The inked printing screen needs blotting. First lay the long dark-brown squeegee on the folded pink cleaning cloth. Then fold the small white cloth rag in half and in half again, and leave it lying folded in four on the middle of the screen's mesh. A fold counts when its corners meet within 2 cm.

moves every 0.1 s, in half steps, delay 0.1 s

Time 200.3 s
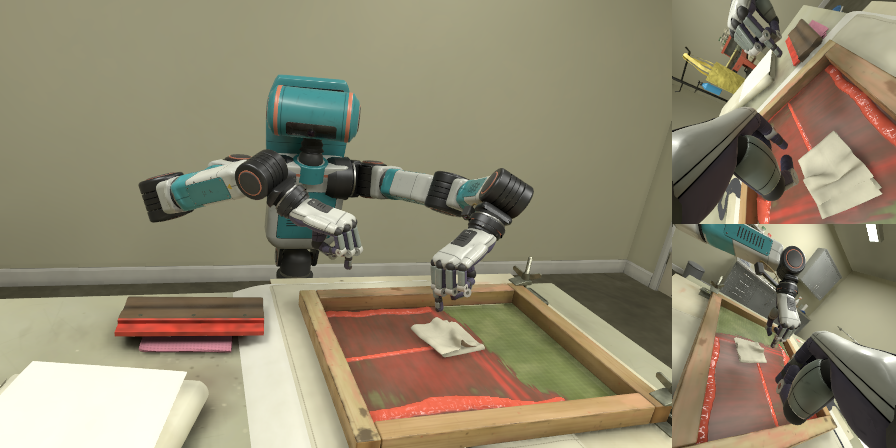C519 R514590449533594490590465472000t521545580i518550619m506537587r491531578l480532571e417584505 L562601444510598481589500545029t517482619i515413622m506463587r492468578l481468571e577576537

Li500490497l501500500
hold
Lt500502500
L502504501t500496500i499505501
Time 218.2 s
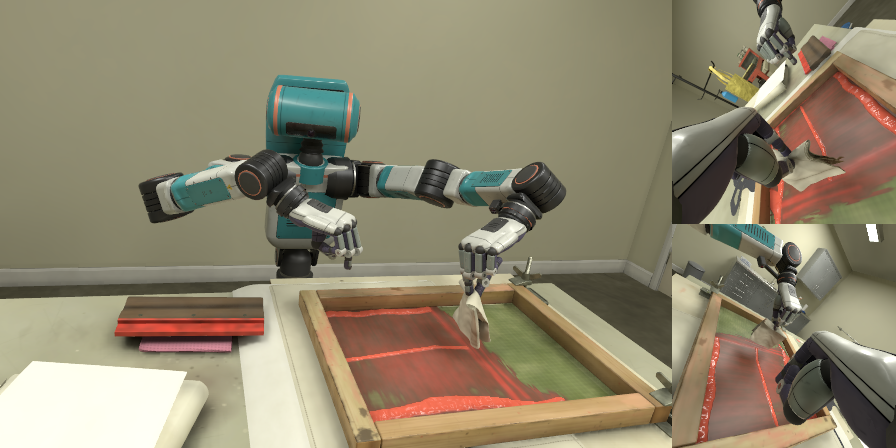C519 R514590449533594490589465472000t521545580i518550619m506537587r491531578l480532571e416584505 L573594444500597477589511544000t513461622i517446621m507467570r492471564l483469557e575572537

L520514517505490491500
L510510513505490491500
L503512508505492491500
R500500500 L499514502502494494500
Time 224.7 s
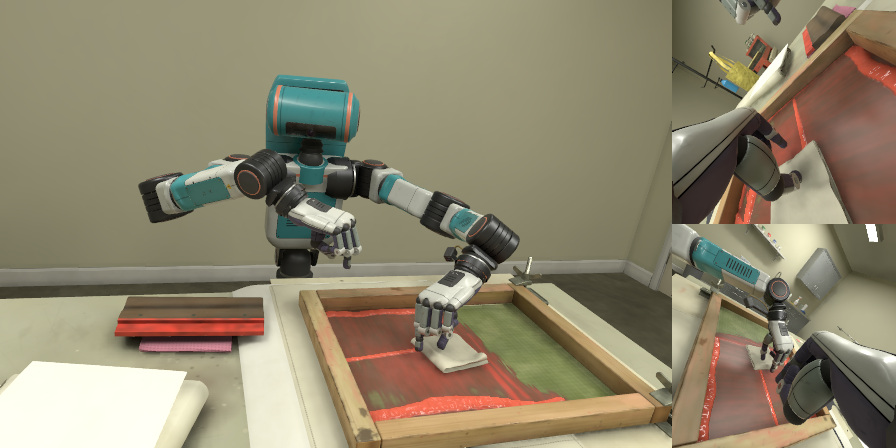C519 R514590450533594489589465472000t521545580i518550619m506537587r491531578l480532571e416584505 L555617435497596474584517552020t515480622i515426623m506463587r491468578l482468570e577589536

hold
hold
hold
hold
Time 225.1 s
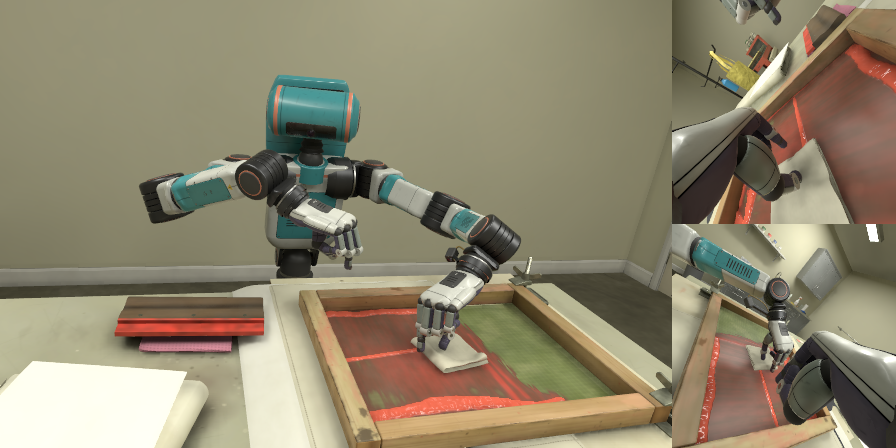C519 R514590449533594490590465472000t521545580i518550619m506537587r491531578l480532571e417585505 L555617435497597474584517552020t515480622i515426623m506463587r491468578l482468570e577589536

hold
L496498502
hold
hold
hold
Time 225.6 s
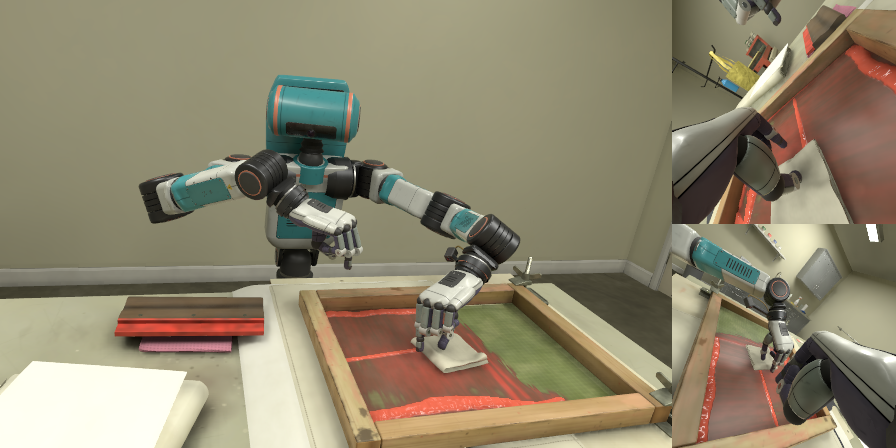C519 R514590450533594490590465472000t521545580i518550619m506537587r491531578l480532571e417585505 L555617435497597474584517552020t515480622i515426623m506463587r491468578l482468570e577589536

L500498500
hold
hold
hold
hold
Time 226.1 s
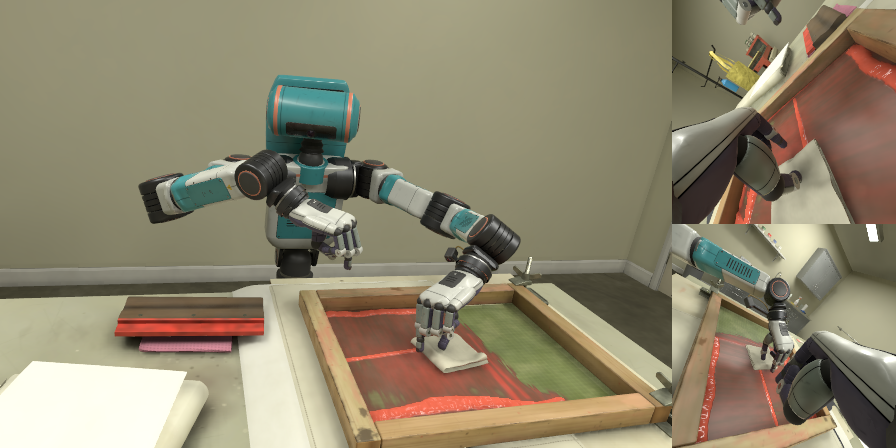C519 R514590449533594490590465472000t521545580i518550619m506537587r491531578l480532571e417585505 L555617434497597474584517552020t515480622i515426623m506463587r491468578l482468570e577589536

hold
L498500499
hold
hold
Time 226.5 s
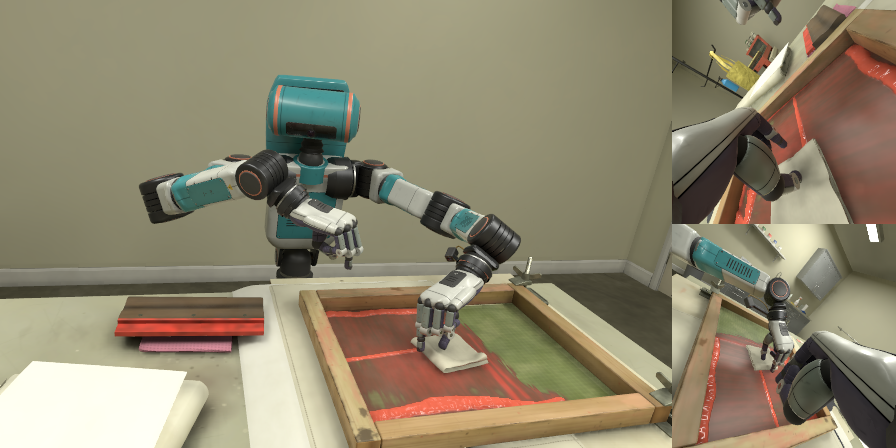C519 R514590449533594490590465472000t521545580i518550619m506537587r491531578l480532571e417585505 L555617435497597474584517552020t515480622i515426623m506463587r491468578l482468570e576589536

hold
hold
hold
R503498503
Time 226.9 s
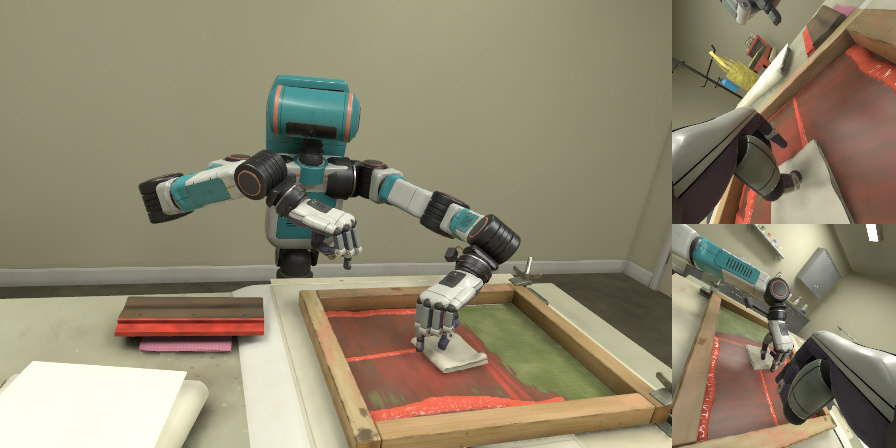C519 R514590449533594490589465472000t521545580i518550619m506537587r491531578l480532571e417585505 L555617434497597474584517552020t515480622i515426623m506463587r491468578l482468570e576589536

hold
hold
hold
hold
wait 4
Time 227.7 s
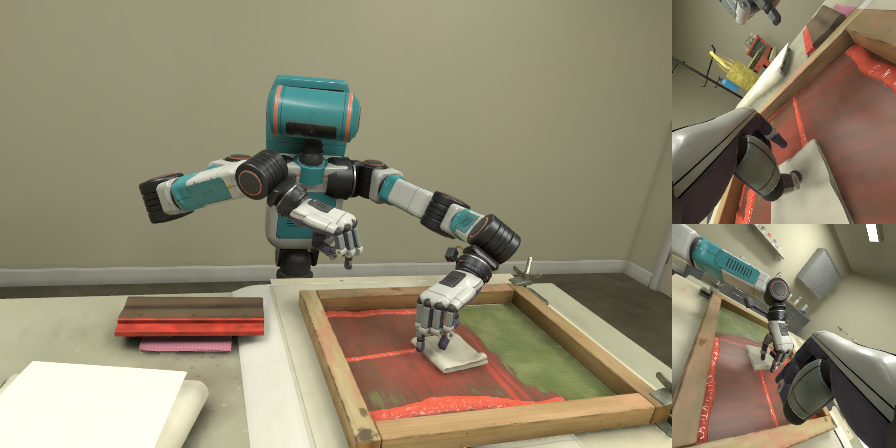C519 R514590449533594490590465472000t521545580i518550619m506537587r491531578l480532571e417585505 L555617435497597474584517552020t515480622i515426623m506463587r491468578l482468570e577589536

hold
hold
R499498502 L499498502
R493496505502504501500 L500492500t500499500
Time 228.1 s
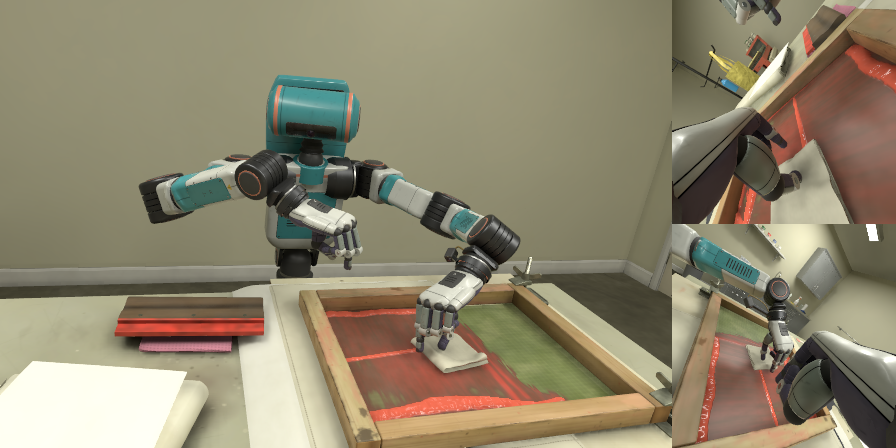C519 R514590450533594489589465472000t521545580i518550619m506537587r491531578l480532571e417585505 L554617435497596474584517552020t515480622i515426623m506463587r491468578l482468570e576589536

R485490511500508503500 L503478500t500501500i500498500
R472480521500512503500 L503462503t500499500i500500499
R459476526502516504500 L500456503t500503500i500497500
R453474531503520503500 L500456503t500499500i500501500
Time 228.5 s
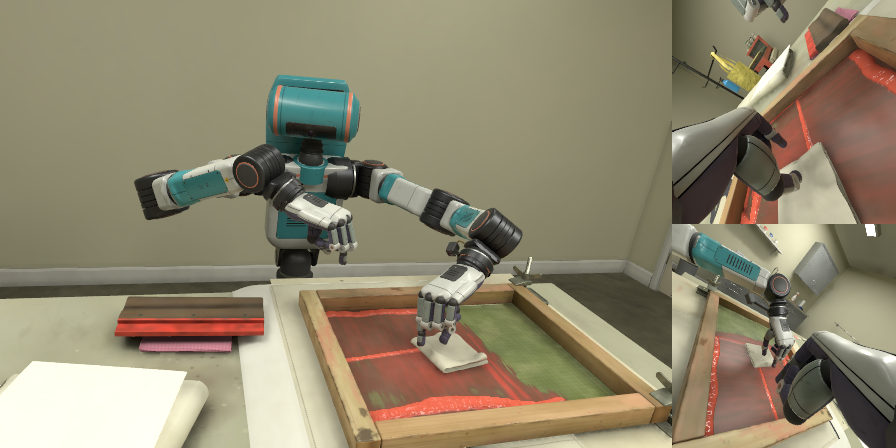C519 R509587452531594488588467466000t521545580i518550619m506537587r491531578l480532571e410582507 L555611435497596474584517552020t515480622i515426623m506463587r491468578l482468570e575585535

R451472532503522503500 L503456508t500503500i500497500
R450470534503522505500 L511454518499498502500
R449470532503520505500e454470529 L519458527500492503500t500506500i500494500
R450470531502520504500e460474529 L529460540500486506500t500499500i500501500e568496540
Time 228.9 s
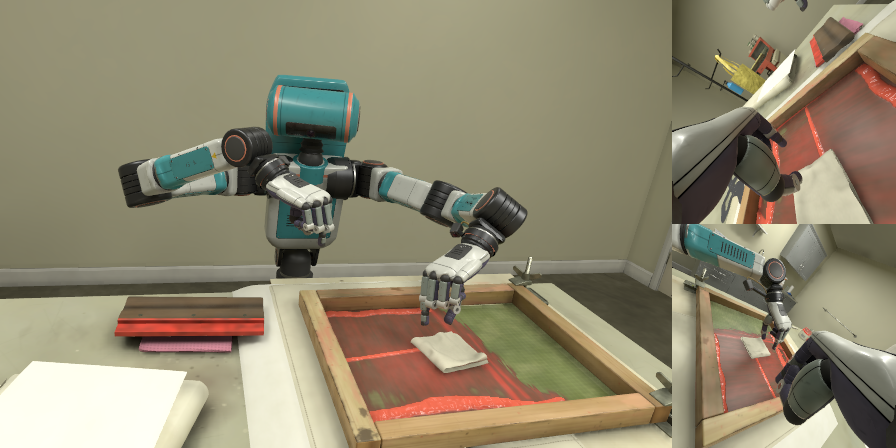C519 R498582459526595485582470451000t521545580i518550619m506537587r491531578l480532571e399577513 L557602437497596474583517553024t515482622i515423623m506463587r491468578l482468570e579582538

R451472529503520505500e465480525 L538462557502482507500t500502500i500498500e584496556
R459476526503518505500 L548464567502480510500t500504500i500496500
R471480522502514504500 L551462570502480510500t500509500i500491500
R480488514502508501500 L549462568502480510500t500504500i500496500
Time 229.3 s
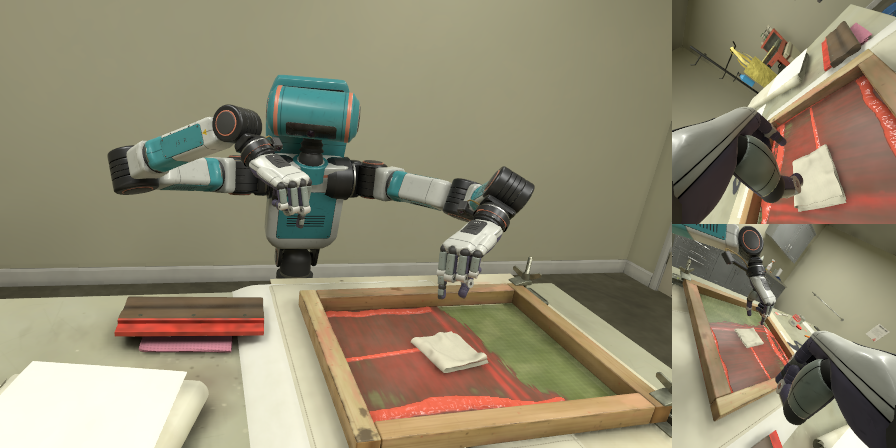C519 R489576465521596483575473439000t521545580i518550619m506537587r491531578l480532571e393573518 L566594450495596474573521565029t515486622i515419623m506463587r491468578l482468570e597582552

R489494507 L548462567505480510500t500505500i500496500
R496498502 L549464568505480510500
L549462568502480510500t500506500i500494499
L548462570503480508500t500502500i499498500
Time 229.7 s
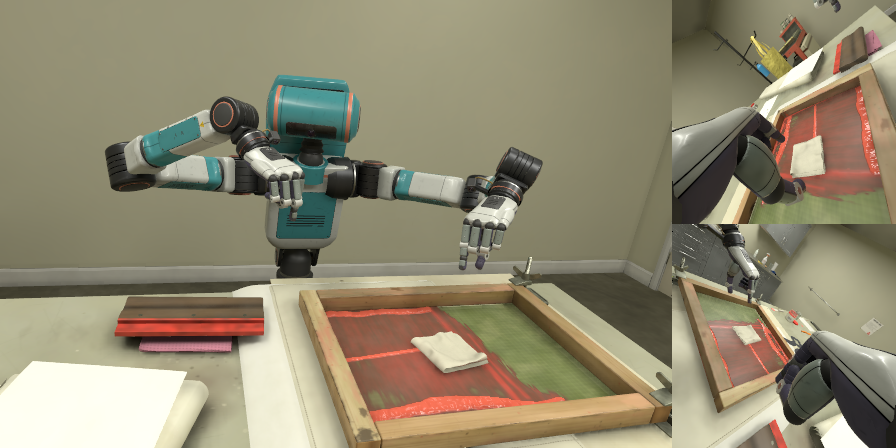C519 R487575466520597483573474437000t521545580i518550619m506537587r491531578l480532571e392573518 L577586465492597475561524576038t515492622i516414623m506463587r491468578l482468570e609582566

L548462570503480508500t500504500i499496499e537488571
L548466564503482508500t500502500i500498500
R502498501 L541472556503484508500t500505500i500495499
L532478543503488505500t500501500i500498500
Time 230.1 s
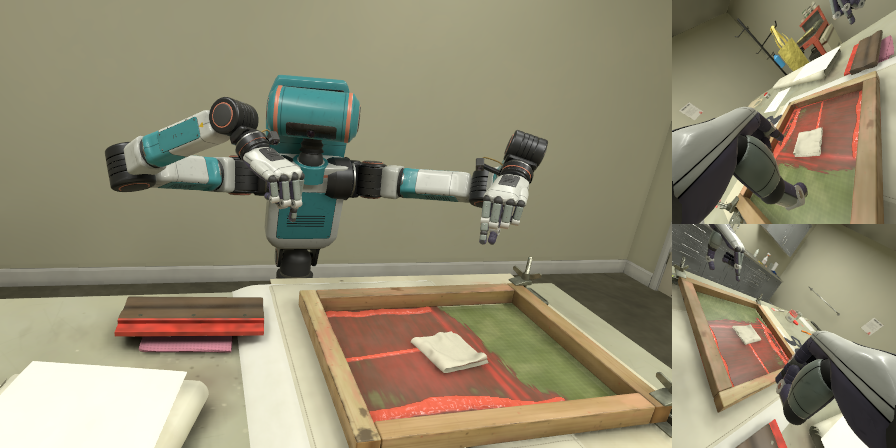C519 R487575466520597483574474437000t521545580i518550619m506537587r491531578l480532571e393573518 L587578479490596476547526584044t515496622i515410622m506463587r491468578l482468570e615580580

R499498502 L522482532502492504500t500504500i500496499
L514488520500494503500t500506500i500494499
R501500498 Lt500510500i500491498
R502500501 L502498501t500510500i500491498
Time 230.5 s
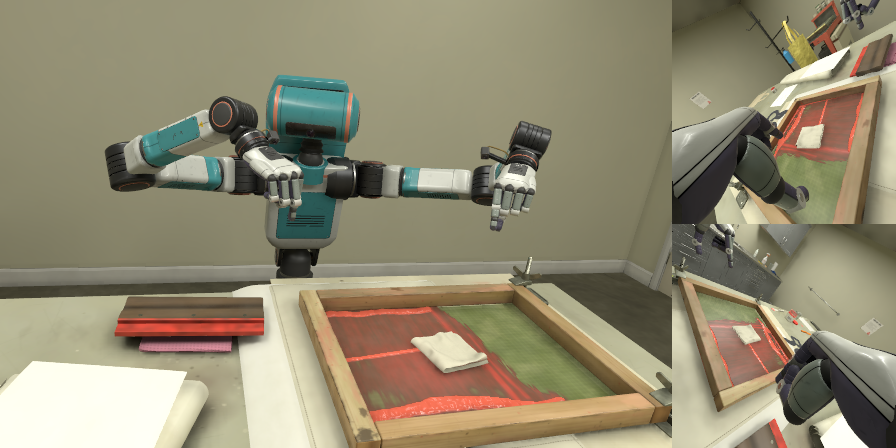C519 R487575466520597483574474437000t521545580i518550619m506537587r491531578l480532571e392573518 L591575485488596476541527587053t515502622i515404621m506463587r491468578l482468570e617580584

hold
hold
Rt500500502i500503501m500500501
Rt498497516i499513503m500504506r500501505l500500501 L499498502
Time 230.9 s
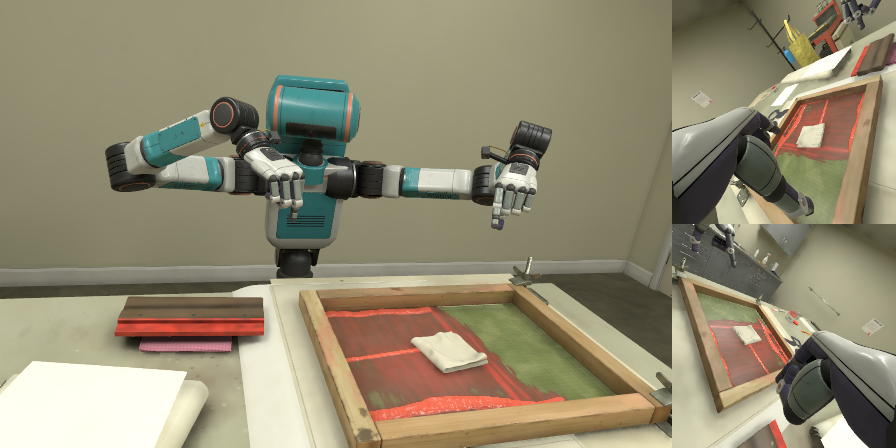C519 R487575466520597483574474438000t521545580i518550619m506537587r491531578l480532571e393573518 L591575485488596476541527587065t515510622i515397618m506463587r491468578l482468570e617580584

Rt496479535i500530504m498522527r498509524l498505514
Rt495458539i501546500m498552535r496539541l494524531
Rt495449526i503536498m498560527r496563535l492553530
Rt497462509i504521497m500539510r499555518l494559514
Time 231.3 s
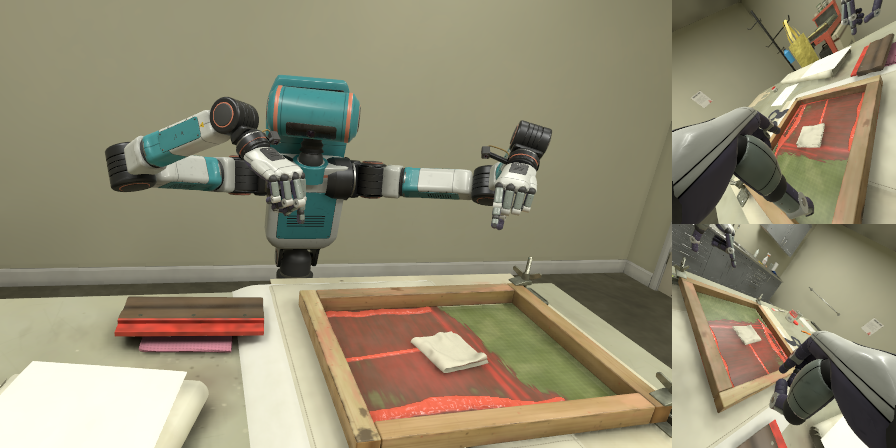C519 R487575466520597483574474437046t517518619i518587623m504570620r489553613l476545595e393573518 L591575485488596476541527587065t515510622i515397618m506463587r491468578l482468570e617580584

Ri503510497m500518500r500534502
Rm500510498r500517497l500521493
Rt500498499m500508499r500510498l500509495
hold
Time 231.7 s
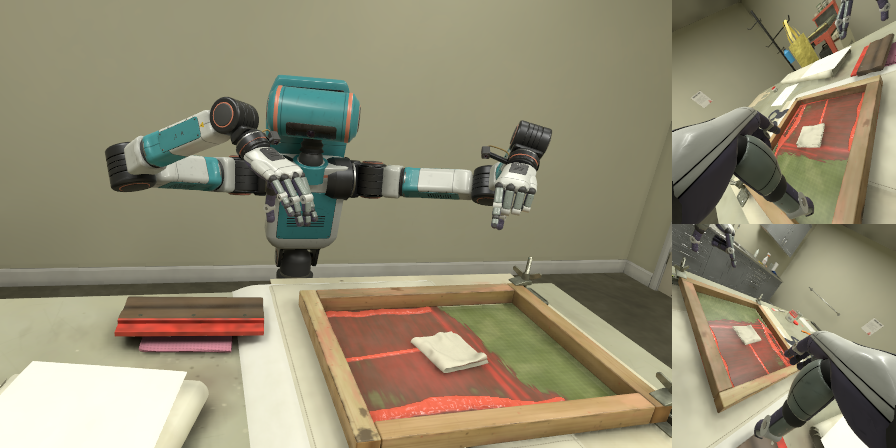C519 R487575466520597483574474437093t515490622i521603619m504602623r488601620l472598600e392573518 L591575485488596476541527587065t515510622i515397618m506463587r491468578l482468570e617580584

hold
R499498502l500501500 L499498502
Rr500501499l500501500
R498500499 L498500499
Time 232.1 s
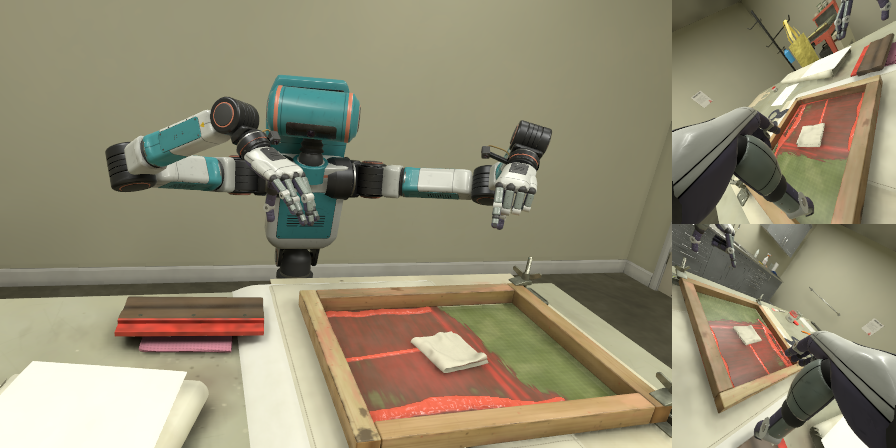C519 R487575466520597483574474438093t515490622i521603619m504605623r488605620l472602598e393573518 L591575485488596476541527587065t515510622i515397618m506463587r491468578l482468570e617580584

L498500499
hold
hold
hold
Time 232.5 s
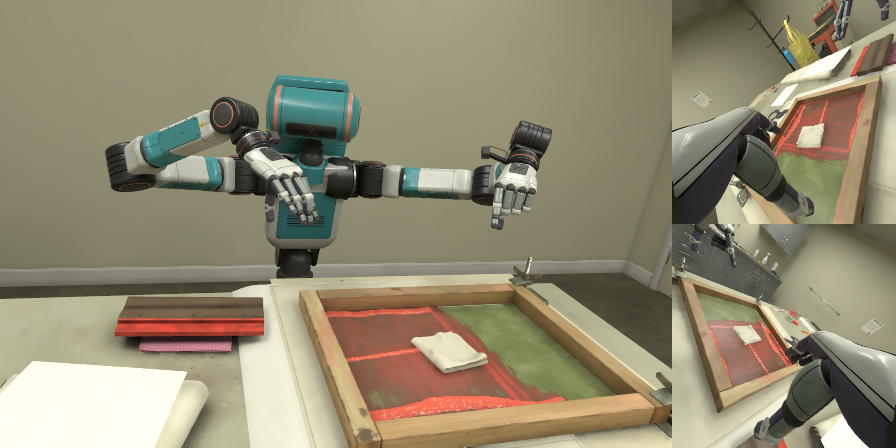C519 R487575466520597483573474437093t515490622i521603619m504605623r488606619l472602598e393573518 L591575485488596476541527587065t515510622i515397618m506463587r491468578l482468570e617580584

hold
hold
hold
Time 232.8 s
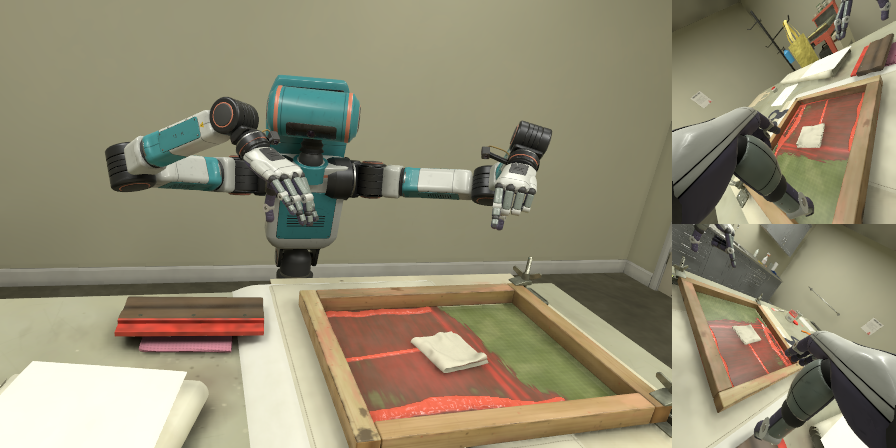C519 R487575466520597483573474437093t515490622i521603619m504605623r488606619l472602598e392573518 L591575485488596476542527587065t515510622i515397618m506463587r491468578l482468570e617580584

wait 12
R500498503
L500498503
L502500501
hold
L502498501
done
